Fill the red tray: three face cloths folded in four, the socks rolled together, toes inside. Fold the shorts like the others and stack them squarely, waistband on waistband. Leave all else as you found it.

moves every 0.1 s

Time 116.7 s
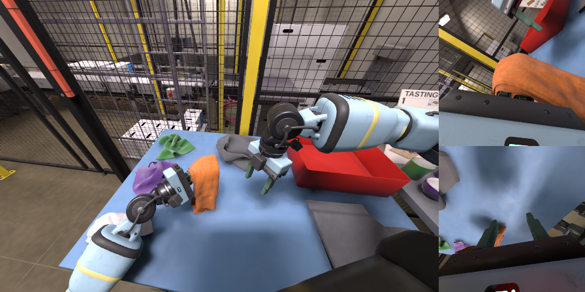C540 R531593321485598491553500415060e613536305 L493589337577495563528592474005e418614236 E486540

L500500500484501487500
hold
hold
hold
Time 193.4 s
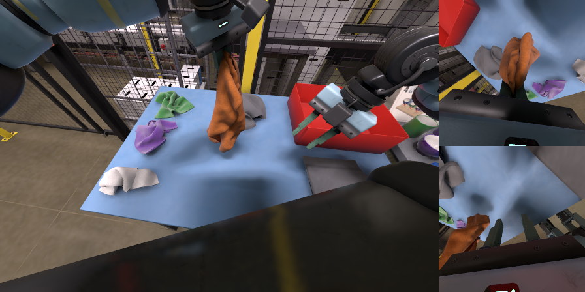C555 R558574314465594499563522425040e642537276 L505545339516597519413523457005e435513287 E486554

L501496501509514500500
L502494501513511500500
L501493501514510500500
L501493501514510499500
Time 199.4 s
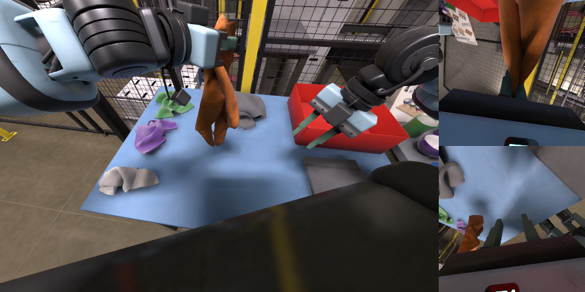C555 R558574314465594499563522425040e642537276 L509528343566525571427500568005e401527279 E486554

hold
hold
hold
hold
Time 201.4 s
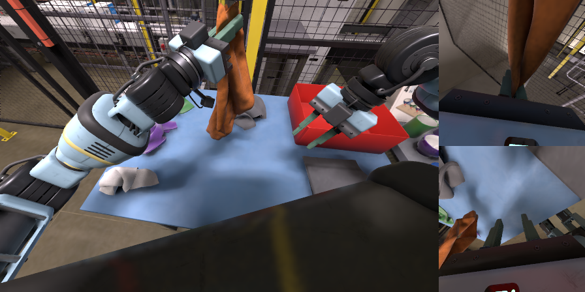C555 R558574314465594499563522425040e642537276 L512519346565467569427500569005e414571278 E486554

L500497502507500494500
hold
hold
hold
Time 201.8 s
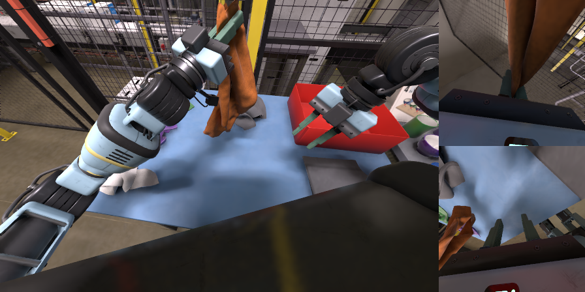C555 R558574314465594499563522425040e642537276 L512518347563459566427499568005e419577277 E486554

L501466500
L501443500
L501489499
L499545500
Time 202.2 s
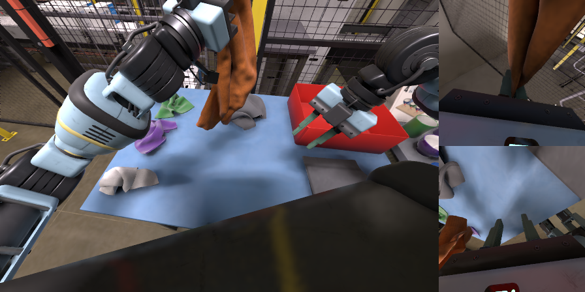C555 R558574314465594499563522425040e642537276 L512507347563460566427499568005e416567281 E486554

R499501500500500499500 L499524500500500499500
L501479499
L502492499
L500528500
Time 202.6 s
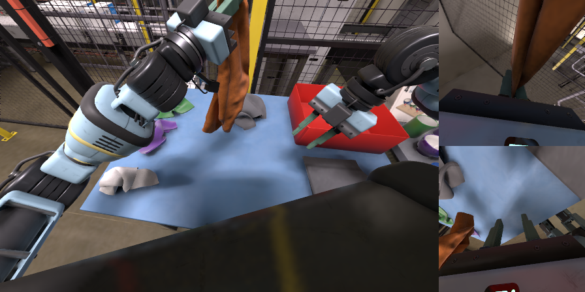C555 R558575314466594499563522425040e642537277 L512511347563459566427500568005e417570280 E486554

L499529501
hold
hold
hold
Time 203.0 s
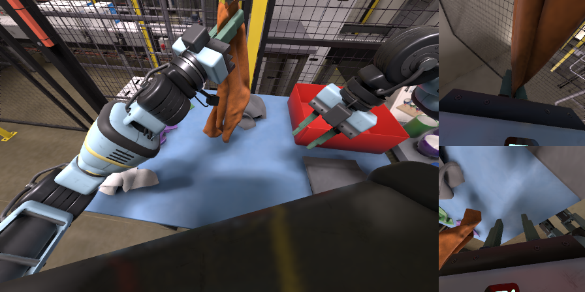C555 R558574314466594499563522425040e642537277 L512518347563459566427500568005e418577277 E486554

hold
L499501500
hold
hold
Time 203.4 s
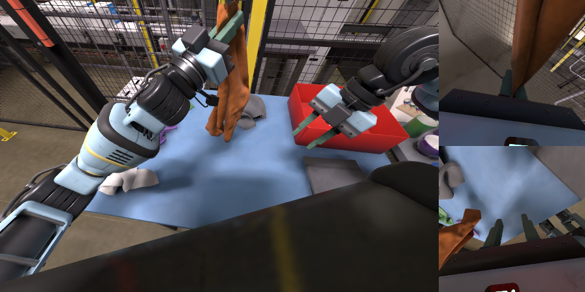C555 R558575314466594499563522425040e642537277 L512518347563459566427500568005e418577277 E486554

hold
hold
hold
hold
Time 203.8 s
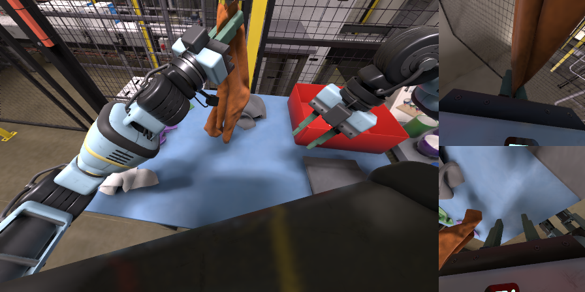C555 R558575314466594499563522425040e642537277 L512518347562459566427500568005e418577277 E486554

hold
hold
hold
hold
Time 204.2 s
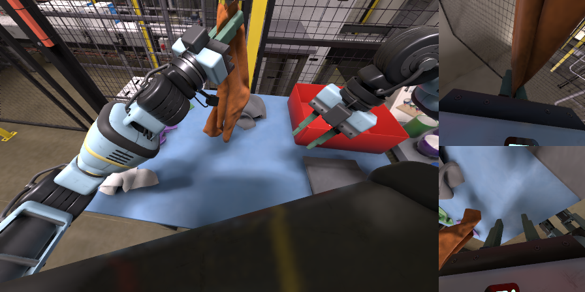C555 R558575314466594499563522425040e642537277 L512518347562459566427500568005e418577277 E486554

hold
hold
hold
hold
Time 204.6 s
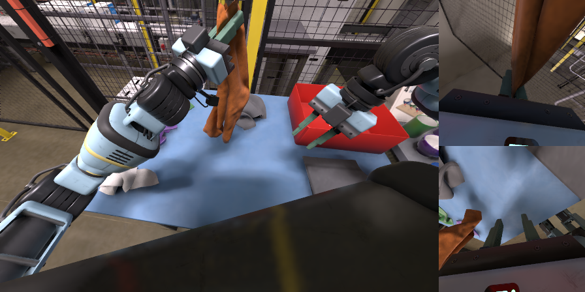C555 R558575314466594499563522425040e642537277 L512518347563459566427500568005e418577277 E486554

hold
hold
hold
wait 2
L499500500
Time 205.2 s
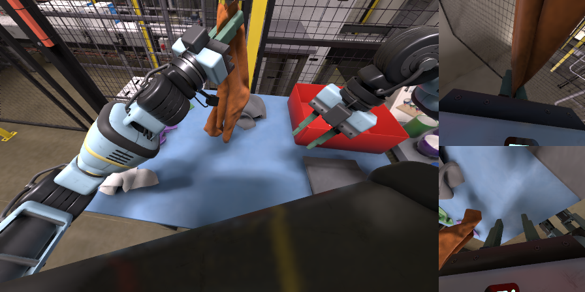C555 R558575314466594499563522425040e642537277 L512518347563459566427500568005e418577277 E486554

L497500500500499500500 B500499498
L494500500 B500498495
L492500500500499500500 B499498493
L489500500500498500500 B499498491
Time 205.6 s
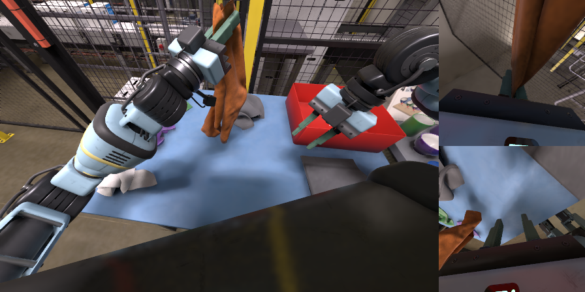C555 R558575314466594499563522425040e642537276 L509518347562459567426500567005e416577276 E486554

L485499499500498500500 B499497489
L483499499500498500500 B499496487
L482500500500497500500 B499496485
L480500499500497500500 B500495484
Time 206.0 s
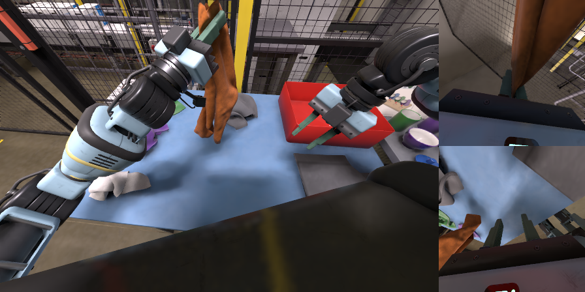C555 R558575314466594499563522425040e642537276 L502518346559459570424500564005e411577274 E486554

L477500498501496500500e487504491 B499495483
L476500498500496500500e487504490 B499495481
L475500497500496500500 B499494479
L473499497500496500500 B499493478
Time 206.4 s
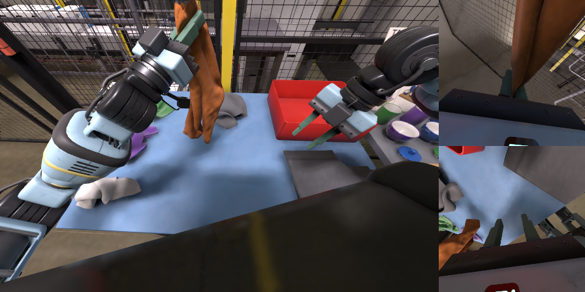C555 R558574314466594499563522425040e642537277 L492518345554459573420500560005e405578269 E486554

L473501498500496500500 B499493478
L472500496500496500500 B498494478
L471500495500495500500 B498494477
L471499493501495500500 B499493476
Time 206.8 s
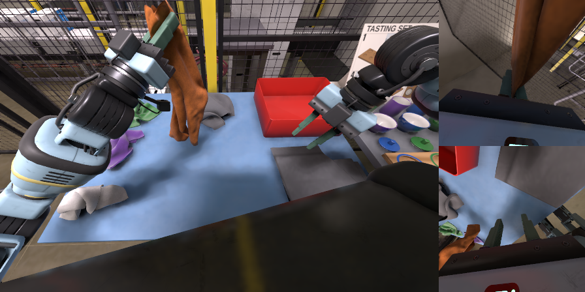C555 R558574314466594499563522425040e642537277 L479518344549459577416500554005e397578263 E486554

L472500494501495500500 B499493476
R501500501 L473501495500495500500 B499493477
L472499493500496500500 B499494478
L472500493500496500500 B498494478
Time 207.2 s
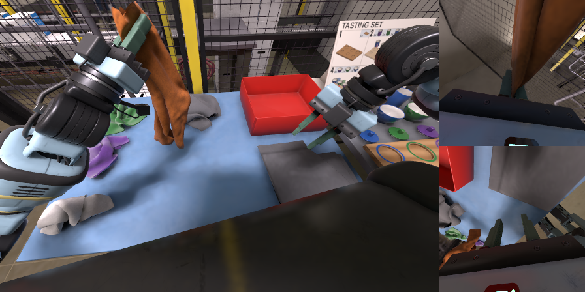C555 R558574314466594499563522425040e642537276 L466518341544459580412500548005e389578255 E486554

L473500493500496500500 B498494478
L477500492500496500500 B499494480
L478500493500496500500 B499494481
L478500494500496500500 B499494482
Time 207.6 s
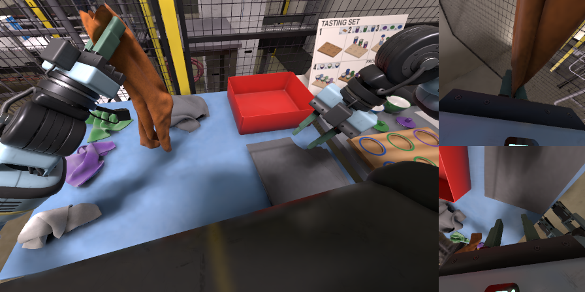C555 R558574314466594499563522425040e642537276 L456518337538459583409500542005e383577248 E486554

L480500493500497500500 B499495483
L483500493500497500500 B499496485
L485499495 B499497487
L487500496500498500500 B500497489
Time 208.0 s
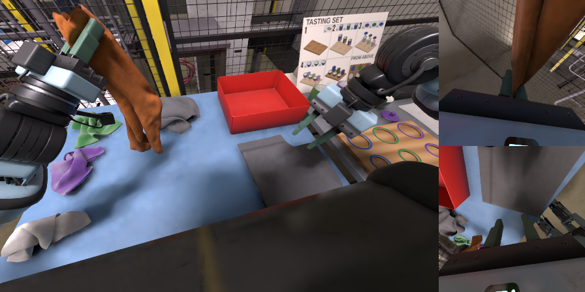C555 R558574314466594499563522425040e642537276 L448518335535459584408500538005e379576242 E486554

L489500496500498500500 B500497491
L492500497 B500498493
L495500498500499500500 B499499495
L497500498
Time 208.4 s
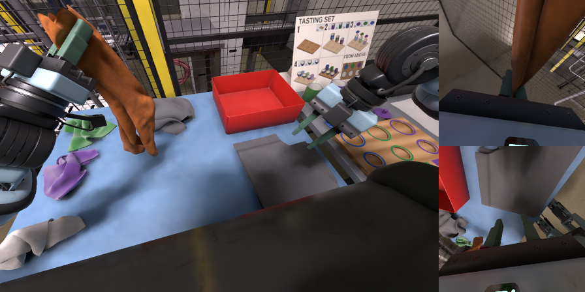C555 R558574314466594499563522425040e642537276 L444518333533459585407500536005e377576238 E486554

L498500499
hold
hold
hold
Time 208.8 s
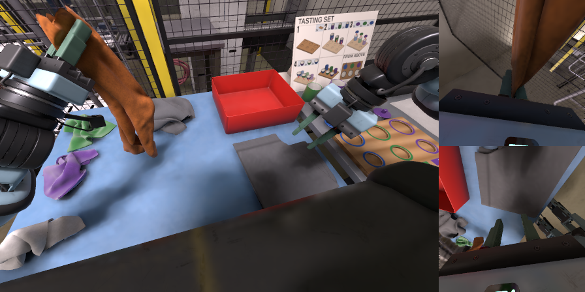C555 R558574314466594499563522425040e642537276 L444518333532459585407500536005e377576238 E486554

hold
hold
hold
hold
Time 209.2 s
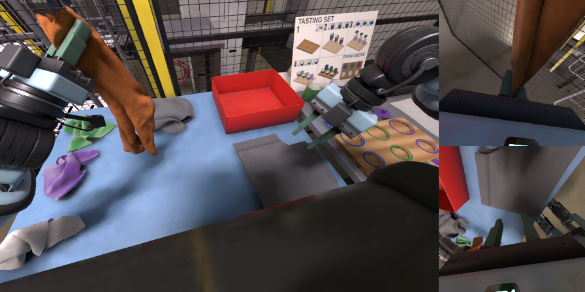C555 R558574314466594499563522425040e642537276 L444518333532459585407500536005e377576238 E486554

hold
hold
hold
hold
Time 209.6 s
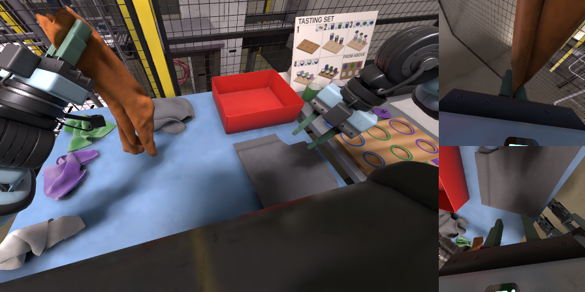C555 R558574314466594499563522425040e642537276 L444518333532459585407500536005e377576238 E486554

hold
hold
hold
hold
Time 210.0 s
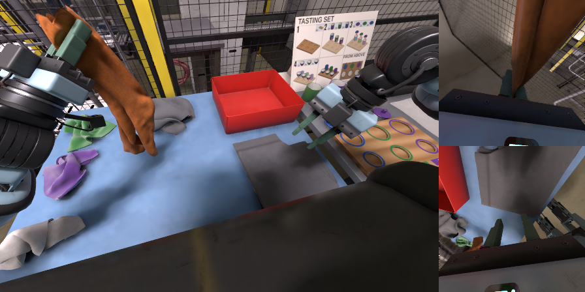C555 R558574314466594499563522425040e642537276 L444518333532459585407500536005e377576238 E486554

hold
L482501498498497501500
L465501496496494501500
L459501495495494501500
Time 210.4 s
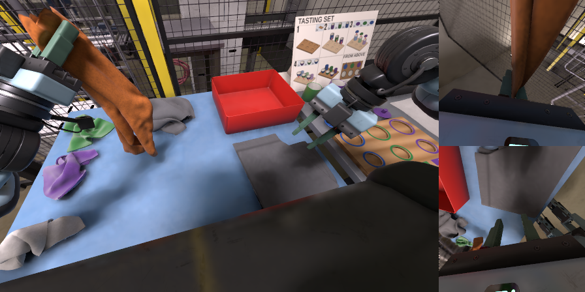C555 R558574314466594499563522425040e642537276 L436518332529462588405501531005e373572232 E486554

L459501496495494502500
L459502496495493502500
L460501496495493501500
L459501496495493501500
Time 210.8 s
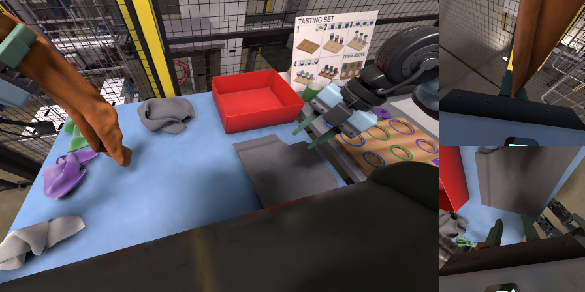C555 R558574314466594499563522425040e642537276 L418519330521469593402501522005e366562219 E486554

L462503496495493502500
L478511497
L494520499499498500500
L501524501
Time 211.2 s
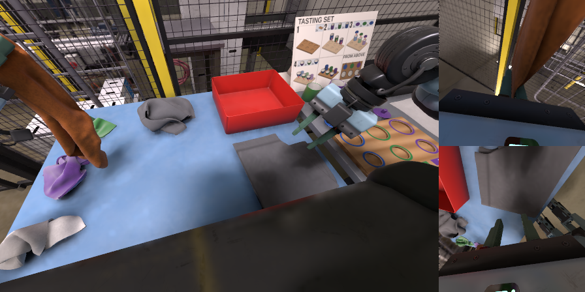C555 R558574314466594499563522425040e642537277 L408524329515474595401500516005e364559211 E486554

L503524500
L510523499498499501500
L517522500495499501500
L521521500494499501500
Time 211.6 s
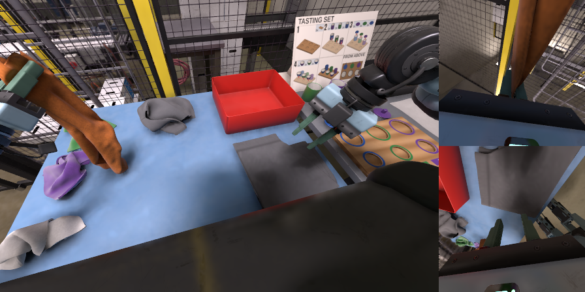C555 R558574314466594499563522425040e642537277 L412534329514477596401500514005e366564212 E486554

L521522500494499501500
L521522500494499501500
L521522500494499501500
L520522500493498501500
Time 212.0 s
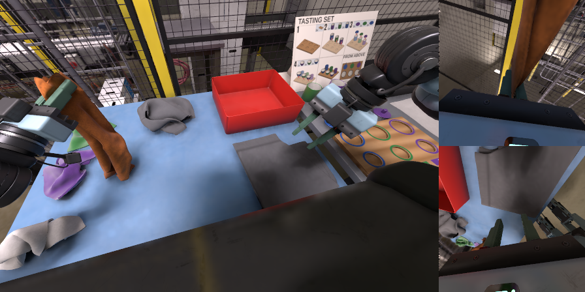C555 R558574314466594499563522425040e642537276 L421544329513486598401500513005e367568216 E486554

L520522500493498501500
L520522500494499501500
L519521500495499500500
L512513499497499500500
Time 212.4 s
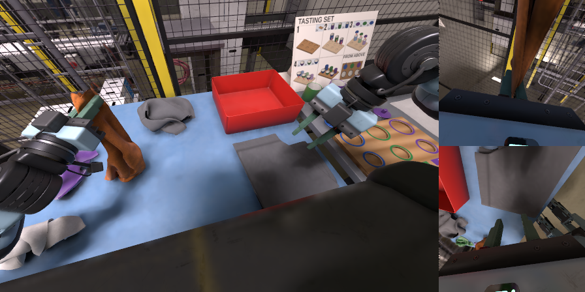C555 R558574314466594499563522425040e642537276 L430553329510495599401500510005e371573222 E486554

hold
L500500500
hold
E502500
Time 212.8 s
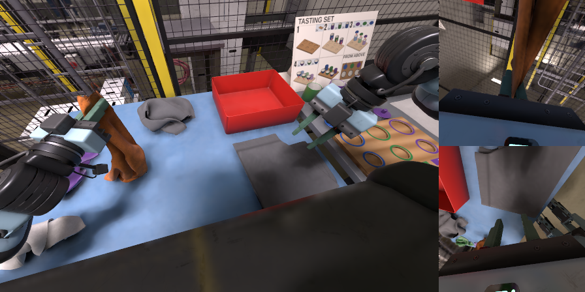C555 R558574314466594499563522425040e642537277 L431554329510496599401500510005e371574222 E486554

E518500
L500500500 E546500
E572500
E582500
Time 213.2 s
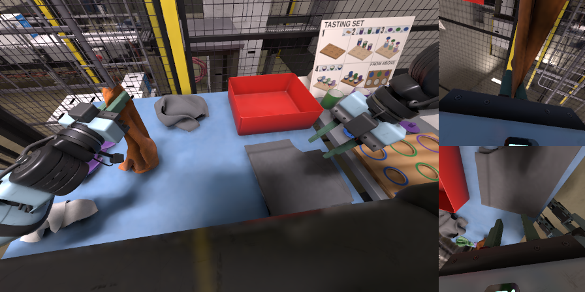C555 R569574305466594504551522417040e646537254 L446554339525496597403500525005e371574243 E495554

E569500
hold
hold
hold
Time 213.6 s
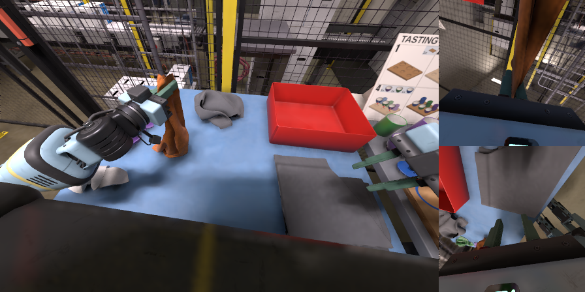C555 R583574287468594512530522407040e647537220 L472554349547496588412500547005e376574274 E508554

hold
hold
hold
hold
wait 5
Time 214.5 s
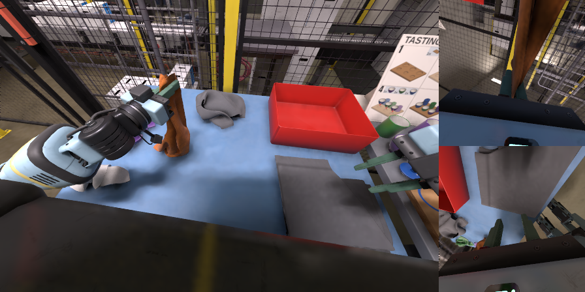C555 R584574287468594512529522407040e647537220 L472554349548496588412500548005e376574274 E508554

L509510496498500502500
L518519492495500503500
L522523490494500503500
L522523490494500503500
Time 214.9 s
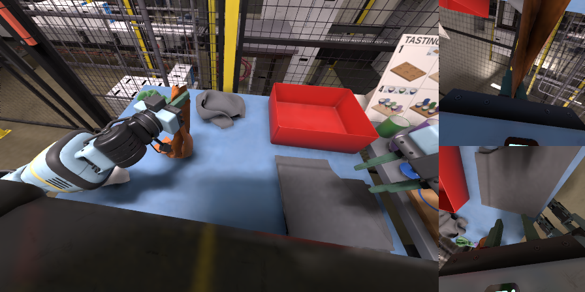C555 R584574287468594512529522407040e647537220 L480562346548504588412500548005e381578277 E508554

L522522490494500503500
L522522490494500503500e521519506
L522522490494500503500
L521523490494500503500
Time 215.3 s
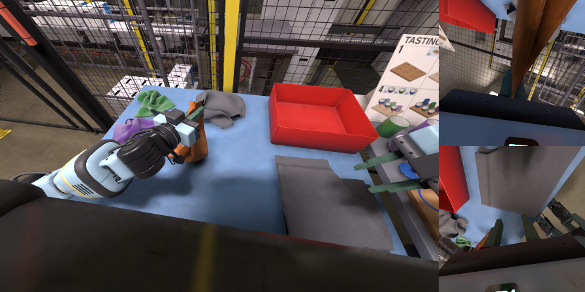C555 R584574287468594512529522407040e647537220 L489572342547514587412500548005e390586280 E508554

L521523490495500504500
L521523490495500504500
L521522490494500503500
L521522490494500503500
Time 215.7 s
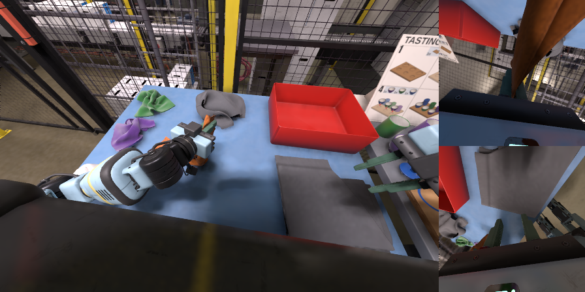C555 R584574287468594512529522407040e647537220 L499582337547524585412500548005e399593282 E508554

L521519490495502506500
L522517489497504509500
L521516489497505510500
L521515489497505510500
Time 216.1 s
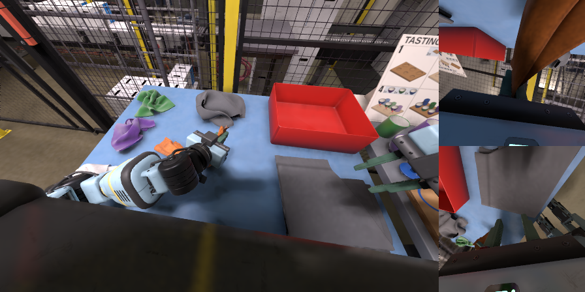C555 R584574287468594512529522407040e647537220 L508590333547534581416491553005e408596285 E508554

L521514489497505510500
L522515489497505510500
L522516489497506510500
L521515489497506510500
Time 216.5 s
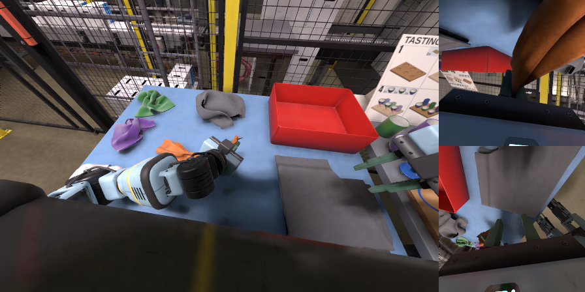C555 R584574287468594512529522407040e647537220 L518597328548545575422482560005e417596289 E508554

L521515489497505509500
L521515489497505510500
L521515489497505510500
L519514489497505509500
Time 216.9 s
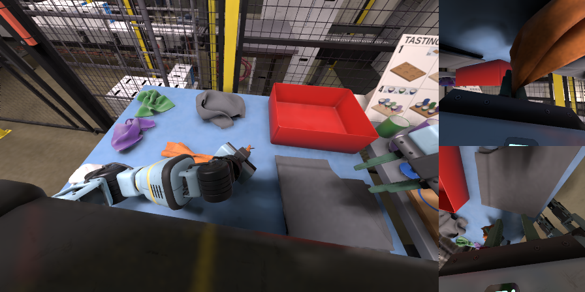C555 R584574287468594512529522407040e647537220 L527603323546555570430474567005e427596292 E508554

L512508494
L504503498500501502500
hold
hold
hold
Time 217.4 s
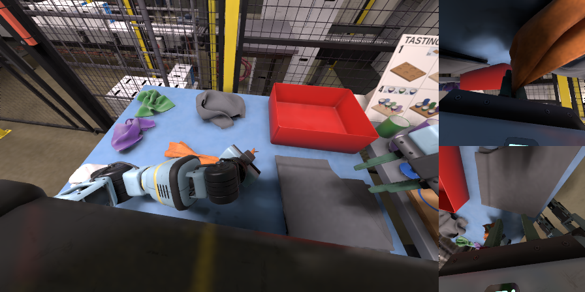C555 R584574287468594512529522407040e647537220 L529605322545557569432472568005e431596292 E508554

L500500500500500500513
hold
hold
hold
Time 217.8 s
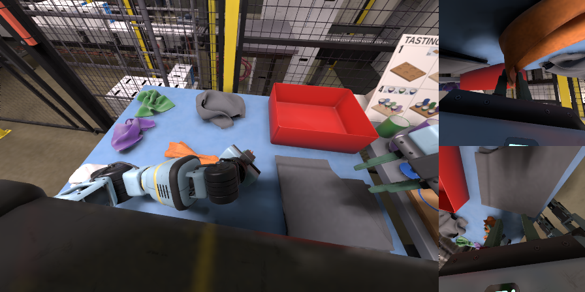C555 R584574287468594512529522407040e647537220 L529605322545557569432472568018e431596292 E508554

L500500500500500500517
hold
hold
hold
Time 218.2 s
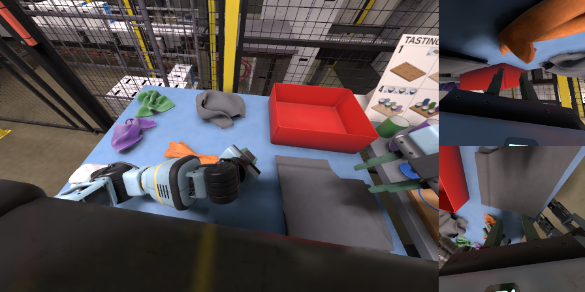C555 R584574287468594512529522407040e647537220 L529605322545557569432472568035e431596292 E508554

L500499500
L499489496
L498473490
L497464486e511494507
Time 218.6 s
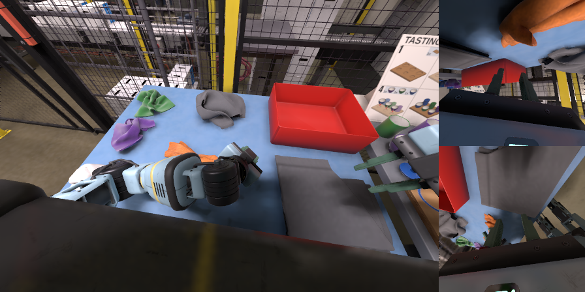C555 R584574287468594512529522407040e647537220 L528597319545557569432472568035e432594294 E508554

L496464486e514494507
L494474491497496498500
L491486498493491496500
L490493501490487495500
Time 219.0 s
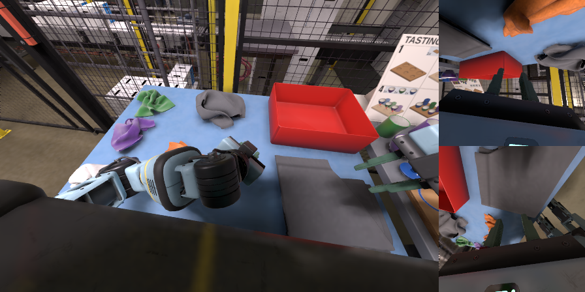C555 R584574287468594512529522407040e647537220 L525587316542560568425480563035e437593295 E508554

L489494502490486494500
L489494502491487494500
L488495502491487494500
L488494502490486495500
